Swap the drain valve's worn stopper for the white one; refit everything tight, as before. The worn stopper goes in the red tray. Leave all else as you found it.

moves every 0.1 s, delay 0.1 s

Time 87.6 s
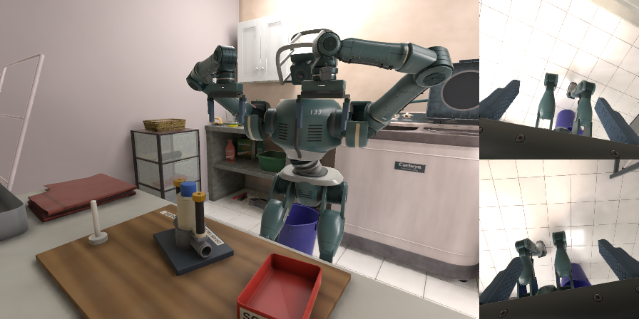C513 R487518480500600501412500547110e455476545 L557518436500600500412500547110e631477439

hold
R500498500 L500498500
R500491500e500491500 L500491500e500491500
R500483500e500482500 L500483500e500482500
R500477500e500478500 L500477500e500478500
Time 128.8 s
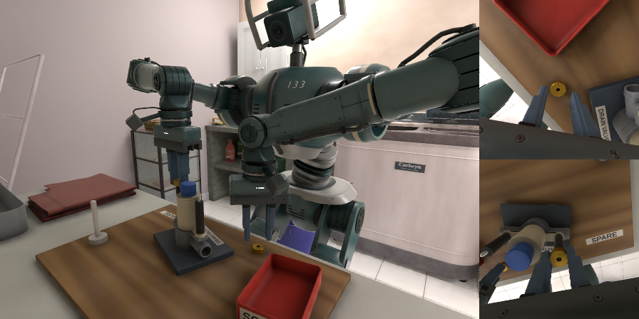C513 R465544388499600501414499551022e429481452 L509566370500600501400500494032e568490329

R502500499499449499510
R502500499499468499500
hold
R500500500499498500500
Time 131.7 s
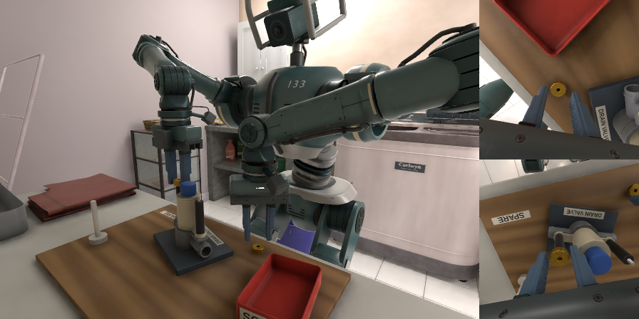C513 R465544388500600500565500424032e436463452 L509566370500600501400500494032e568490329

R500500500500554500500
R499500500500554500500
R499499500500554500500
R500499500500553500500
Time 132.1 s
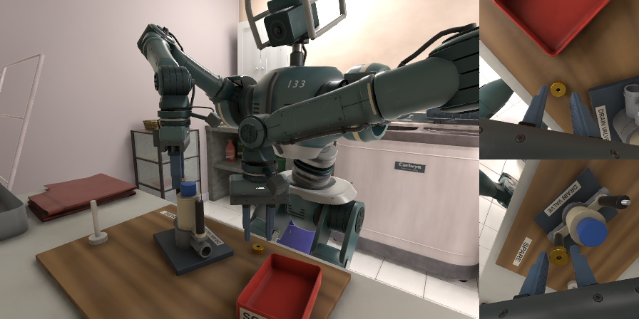C513 R465544388500600500499500400032e440459452 L509566370500600501400500494032e568490329

R500500500500550499500e515485498
R500500500500531499500
R499500500500511500500
hold
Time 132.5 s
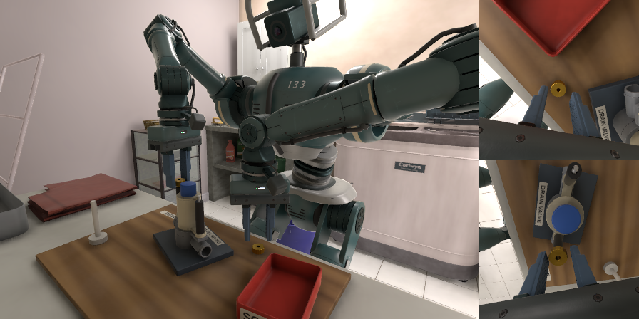C513 R465544388500600500444500417032e445453451 L509566370500600501400500494032e568490329

R500500500500499500468
hold
hold
hold
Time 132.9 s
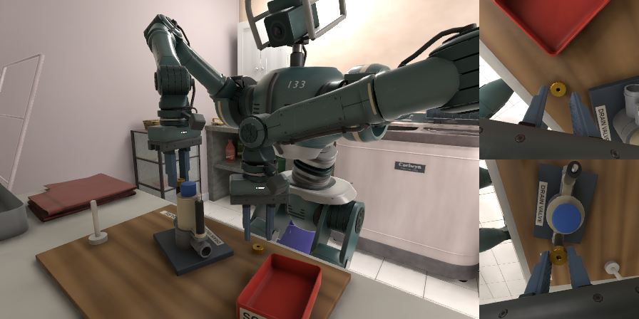C513 R465544389500600501444501417023e445453451 L509566370500600501400500494032e568490329

R499500499500496501500
R500500499500477501500
R500500499500457500500
R500500500500448500500
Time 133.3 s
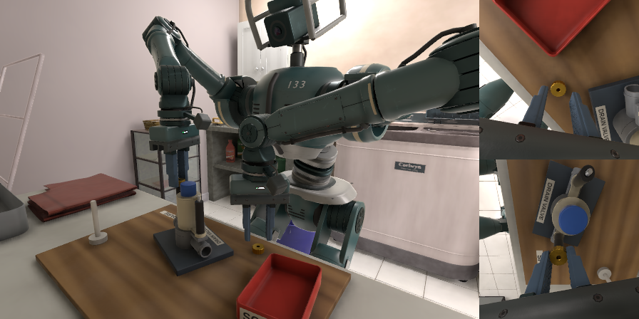C513 R465544388500600500465500406023e444454451 L509566370500600501400500494032e568490329

R500500500500446500500
R500500500500446500500
R501500501500446500500
R501500501500446500500
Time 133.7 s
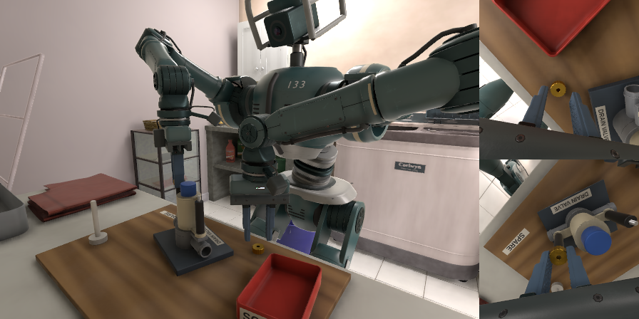C513 R465544388500600500545500411023e438461452 L509566370500600501400500494032e568490329

R501500501500446500500e493510501
R500500502500446501500
R500500502500446501500
R500500502500446501500
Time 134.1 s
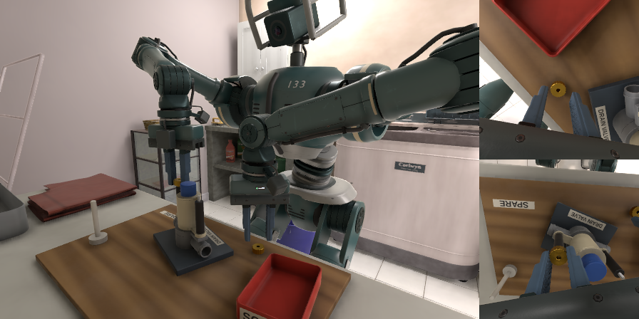C513 R465544388500600500596500473023e434467452 L509567370500600501400500494032e568490329

R499500502500446501500
R499500502500446501500e495508502
R499500502500446501500
R498500502499446501500
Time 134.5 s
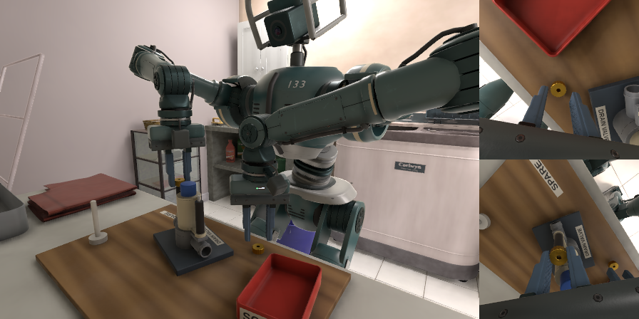C513 R466544388500600501585499552023e432472452 L509566370500600501400500494032e568490329

R498500502499446501500
R498500502499446501500e497506502
R498500501499447501500
R498500501499446501500
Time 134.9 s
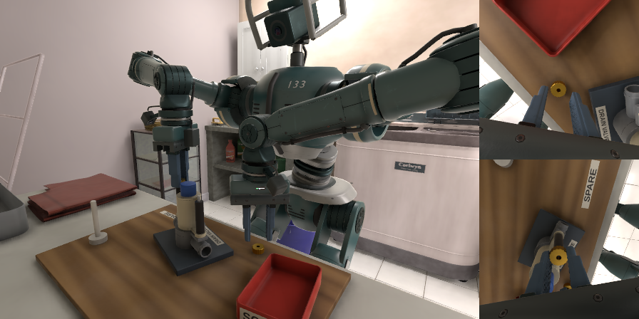C513 R466544388500600501509499600023e430477452 L509567370500600501400500494032e568490329

R498500500499446500500
R498500500499446500500e497506502
R498500500499446500500 L500500500
R498500499499446500500
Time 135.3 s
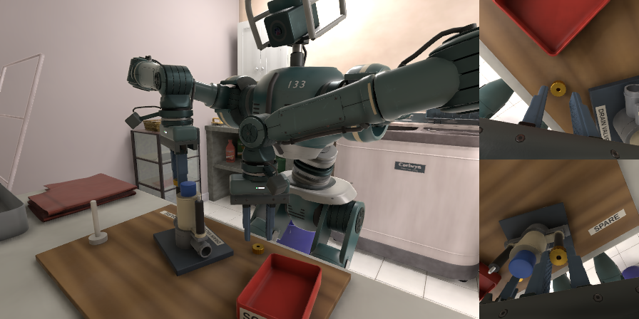C513 R466544389500600501441499580023e429480452 L509566370500600501400500494032e568490329

R498500499499447500500
R499500499499446500500e498505501
R499500498499449500510
R499500498499469500500
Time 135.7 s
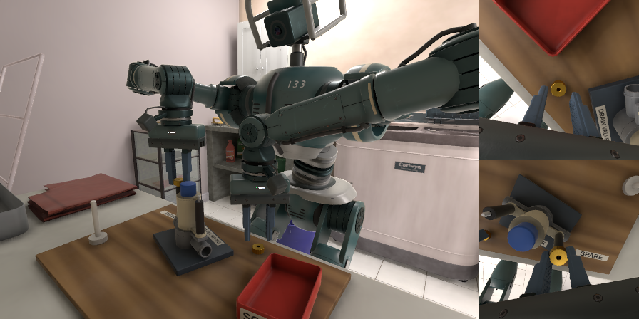C513 R465544389499600501400499503024e428483452 L509566370500600501400500494032e568490329

R500500499499490500500
hold
hold
hold
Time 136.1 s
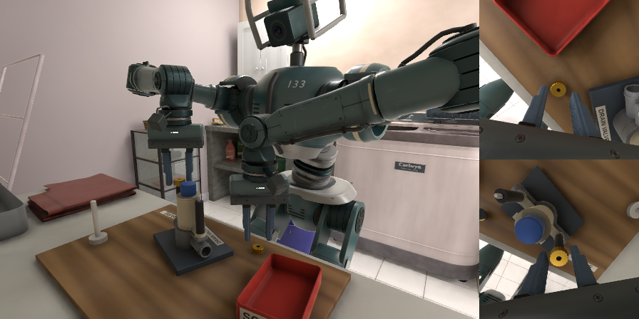C513 R465544388499600500400499494033e428484452 L509566370500600501400500494032e568490329

R500500499500523499500
R500500500500546499500
R500500500500553500500e502491501
R500500500500554500500
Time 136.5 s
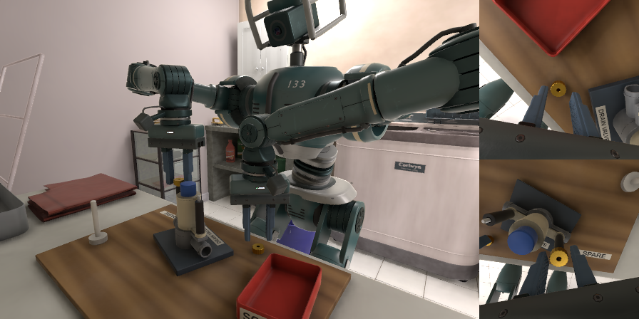C513 R465544388500600500407500538033e428483452 L509566370500600501400500494032e568490329

R500500500500554499500
R500500500500554499500
R500500500500554500500e503490500
R500500500500554500500
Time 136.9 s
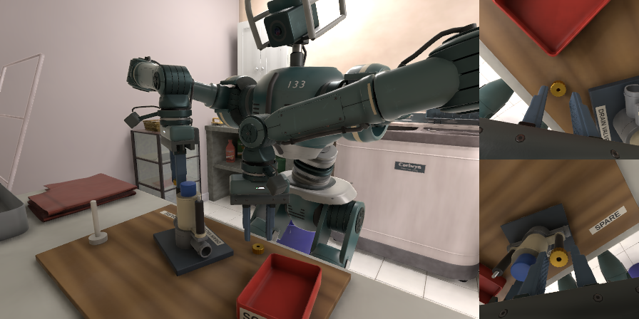C513 R465544388500600500475500597033e429479452 L509566370500600501400500494032e568490329

R500500500500553499500
R500500500500554499500e503491501
R500500500500554500500
R500500500500554500500
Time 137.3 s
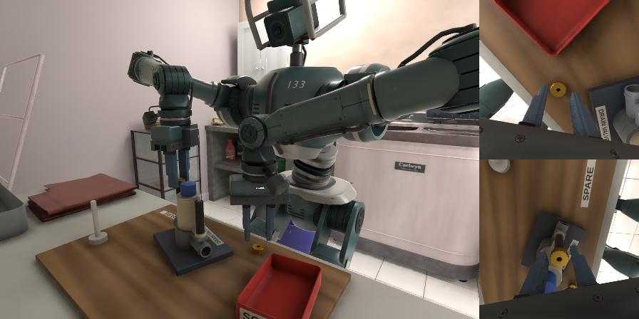C513 R465544388500600500545500589033e430476453 L509567370500600501400500494032e568490329

R500500500500554499500
R500500500500554500500e505488500
R500500500500554500500
R500500500500553500500
